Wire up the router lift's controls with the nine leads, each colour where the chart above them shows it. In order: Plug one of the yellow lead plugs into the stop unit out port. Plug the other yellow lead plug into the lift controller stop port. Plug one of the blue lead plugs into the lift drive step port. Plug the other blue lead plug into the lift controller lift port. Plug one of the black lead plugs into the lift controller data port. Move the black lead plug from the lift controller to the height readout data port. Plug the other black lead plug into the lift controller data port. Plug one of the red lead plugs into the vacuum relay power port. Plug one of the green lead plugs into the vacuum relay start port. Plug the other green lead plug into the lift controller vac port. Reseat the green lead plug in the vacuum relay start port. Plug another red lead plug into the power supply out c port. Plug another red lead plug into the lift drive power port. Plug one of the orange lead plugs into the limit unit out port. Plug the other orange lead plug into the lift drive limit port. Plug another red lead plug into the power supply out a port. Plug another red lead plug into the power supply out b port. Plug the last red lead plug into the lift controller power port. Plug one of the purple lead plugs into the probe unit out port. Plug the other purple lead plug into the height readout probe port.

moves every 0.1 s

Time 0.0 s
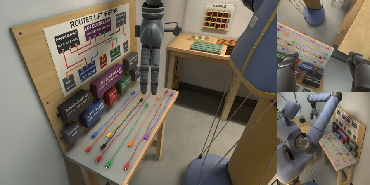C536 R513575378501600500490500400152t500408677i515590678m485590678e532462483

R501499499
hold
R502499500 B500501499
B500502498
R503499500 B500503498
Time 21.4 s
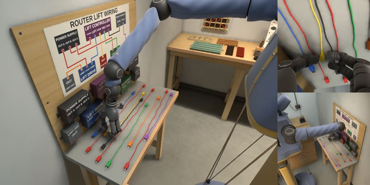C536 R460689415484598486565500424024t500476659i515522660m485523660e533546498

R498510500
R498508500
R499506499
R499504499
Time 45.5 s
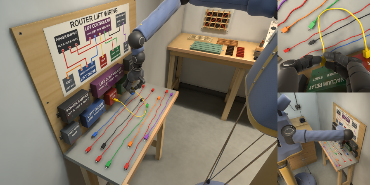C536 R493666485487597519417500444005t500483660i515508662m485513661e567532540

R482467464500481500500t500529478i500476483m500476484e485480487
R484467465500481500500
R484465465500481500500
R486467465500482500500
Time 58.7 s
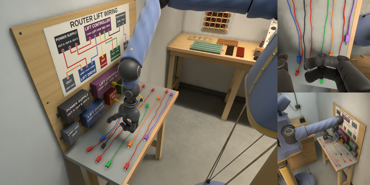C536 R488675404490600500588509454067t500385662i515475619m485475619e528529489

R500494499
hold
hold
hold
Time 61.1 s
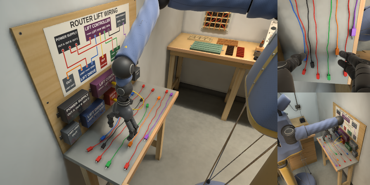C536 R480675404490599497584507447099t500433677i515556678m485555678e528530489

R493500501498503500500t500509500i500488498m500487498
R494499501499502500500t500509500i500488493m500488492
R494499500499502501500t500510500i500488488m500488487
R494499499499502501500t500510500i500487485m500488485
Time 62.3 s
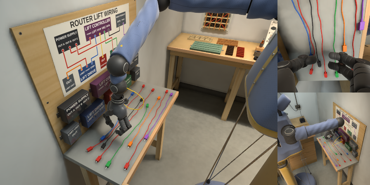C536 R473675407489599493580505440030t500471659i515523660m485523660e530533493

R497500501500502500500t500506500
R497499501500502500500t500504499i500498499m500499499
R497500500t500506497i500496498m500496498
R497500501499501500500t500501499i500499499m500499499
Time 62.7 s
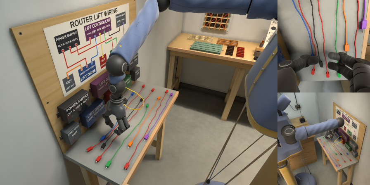C536 R471676407489599493578504438021t500477657i515520659m485521659e530534493

R497501501499502500500t500500501i500501501m500501501
R496500501
R496501501499501501500
R496501500499501501500i500501500
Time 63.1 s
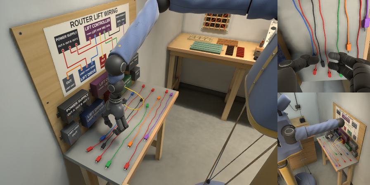C536 R469676409488599492577504436024t500476659i515522660m485522660e530535494

R497501500499502500500e500503500
R497501500e499502498
R496501500500502500500e500502499
R496501500499502501500
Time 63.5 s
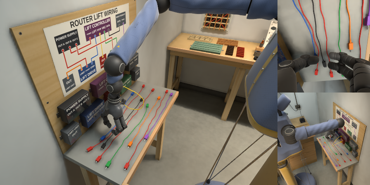C536 R467677409488599491575503434024t500476659i515522660m485523660e530535494

R495502500499502501500
R495503500499502501500
R495502499499502500500
R495502499499502500500
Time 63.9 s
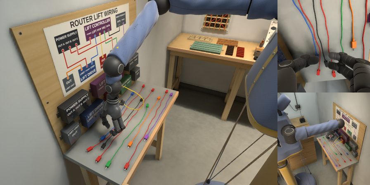C536 R465679409488599490573502432024t500476659i515522660m485523660e531537494

R494502498499502501500
R493503498499503501500
R493503498499503501500
R493503497499503500500
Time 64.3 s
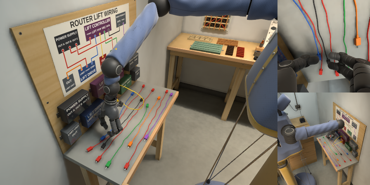C536 R462680409486598488571502429024t500476659i515522660m485523660e531540494

R493504497499503501500
R492504497498503501500
R492505496498503501500
R493507497499503501500
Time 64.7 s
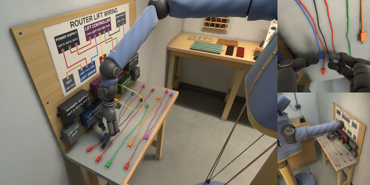C536 R458683408485598487567500426024t500476659i515522660m485523660e531543493

R495509497499502501500
R497508497
R499505498500501500500
hold
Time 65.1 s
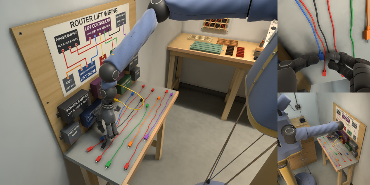C536 R457686407485598486566500425024t500476659i515522660m485523660e530546492

R501500499
hold
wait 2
R499503499
R498507500
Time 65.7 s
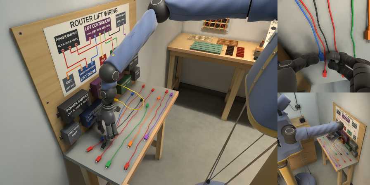C536 R457687407485598486566500425024t500476659i515522660m485523660e530547492

R498510500500501500500
R498511501
R498510501
R497508501e498505495
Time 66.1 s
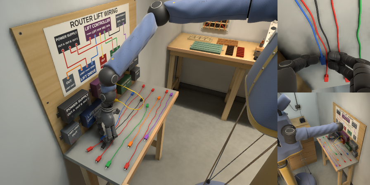C536 R456692408485598486565500424024t500476659i515522660m485523660e530550491

R498506500
R499504500
R499503500
Ri500500502
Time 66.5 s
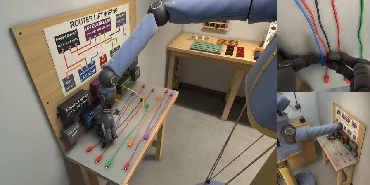C536 R456693408485598486565499424024t500476659i515522658m485523660e530551490

Ri500500503
hold
Ri500500504
hold
Rt500504500i500502503m500496500
Rt500505500i500502502m500495500
Rt500505500i500502501m500495500
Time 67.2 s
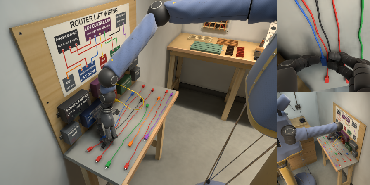C536 R455693408485598486565499424019t500479659i515523658m485519660e530551489

Rt500504500m500495500
Rt500503498i500497500m500496498
Rt500512492i500489497m500488494
Rt500521486i500481493m500481489
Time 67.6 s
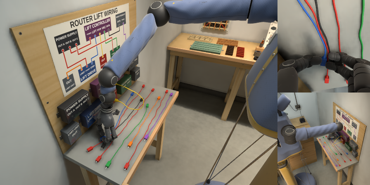C536 R455693408485598486565499424011t500484656i515518656m485516659e530551489

Rt500521486i500481492m500481489
Rt500521486i500486494m500479489
Rt500522486i500486494m500478489
R500500500t500522485i500485493m500477488
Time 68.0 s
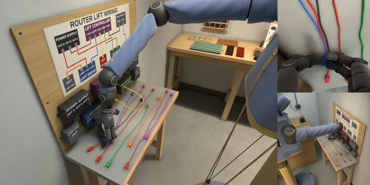C536 R455693408484598486565500424008t500485657i515514657m485516660e530551490

Rt500523484
Ri500484492m500476487
R501500500
hold
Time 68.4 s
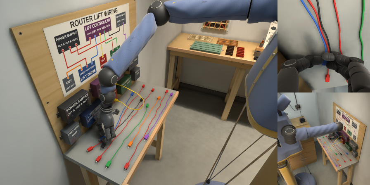C536 R455692408484598486565500424001t500487657i515502651m485518661e530550490

Rt500523484i500492498m500472485
R502501499t500524483
hold
Rt500524482i500494498m500470483
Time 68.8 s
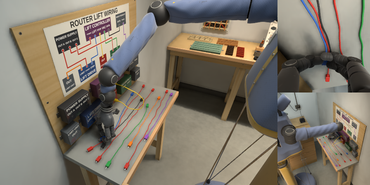C536 R455692408484598486565500424000t500488658i515501653m485518662e530550490

hold
hold
R502501499t500519487i500496498m500476488
R501499499t500507496i500499499m500491497
R501498499t500499500i500501500m500501500
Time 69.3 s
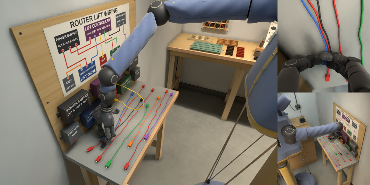C536 R455692408484598486565500424000t500488658i515501654m485518663e530550490

R501497499t500497500i500502500m500502500
R501497499t500496500i500503500m500504500
Rt500495500i500506501m500505500
Rt500490500i500516504m500507499
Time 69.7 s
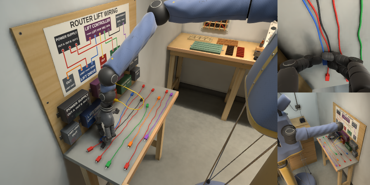C536 R455691408484598486565500424008t500483659i515505654m485522663e530549490

Ri500516505m500503498
Ri500513504m500500498
Ri500507503
R501497499i500504502
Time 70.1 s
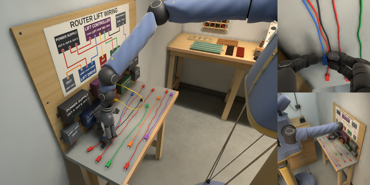C536 R455691408484598486565500424024t500476658i515520659m485524661e530549490

R501494498
R502490498
R503487498
R503487498
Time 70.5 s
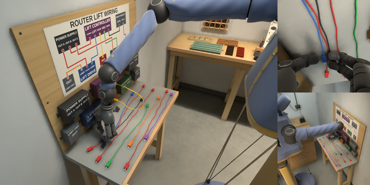C536 R456687408484598486565500424024t500476658i515522660m485523660e530547492

R502490498i500501500
R502494498
hold
hold
hold
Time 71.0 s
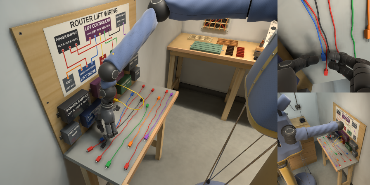C536 R456685408484598486565500424025t500476658i515523660m485523660e530546492

R498504495503500497500
R496509492506500493500
R495512490507500493500
R495512493506500494500
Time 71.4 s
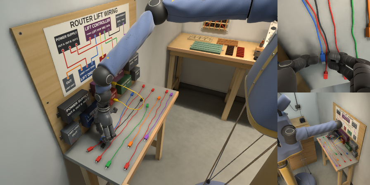C536 R455689406491599492565500424025t500476658i515523660m485523660e526547482

R497510497
R498507500
R500504502
R501503500
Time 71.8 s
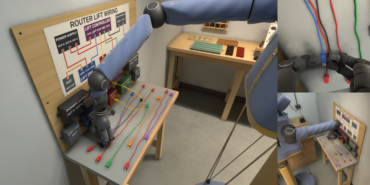C536 R454692406494600495565500424023t500476658i515523660m485521658e524549477

hold
Rm500503503
hold
Rm500504503
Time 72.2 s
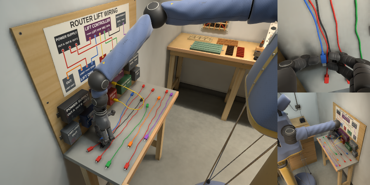C536 R454692406494600495565500424023t500476658i515523660m485520658e524549477

Rm500505504
Rt500504500i500496500m500499503
Rt500505500i500495500m500498502
Rt500505500m500497502
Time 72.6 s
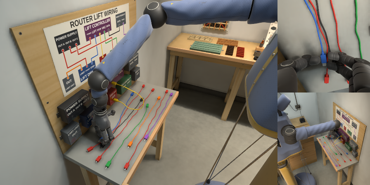C536 R454692406494600494565499424016t500480658i515519660m485518659e524549477

Rt500504500i500495500m500497501
Rt500503500i500495500m500497501
Rt500498500i500495500m500502501
Ri500495500
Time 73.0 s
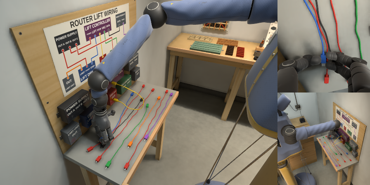C536 R454692406494600494565499424011t500481659i515514660m485516659e524550477

Ri500495500
Rt500503499i500499499m500499501
Rt500505499
Rm500498501
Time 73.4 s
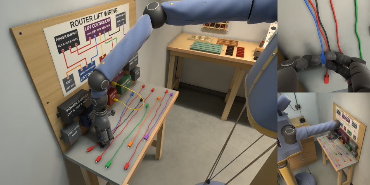C536 R454692406494600495565500424010t500482658i515513660m485516659e524550477

Ri500498499
Ri500497499m500497500
Rt500504498i500496498
Rm500497499
